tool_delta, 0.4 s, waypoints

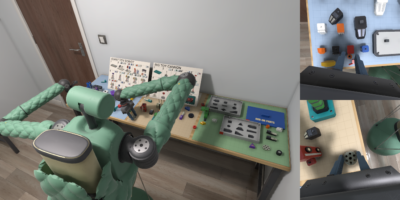R -232 1037 1114, 37 91 -18, -44 0 -90, 40. L -725 1004 1358, 23 94 26, 76 0 -65, 29. Camera 1058, -6 62 78, 99 10 0

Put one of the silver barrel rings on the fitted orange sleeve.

R545494452503500492494 L500500500
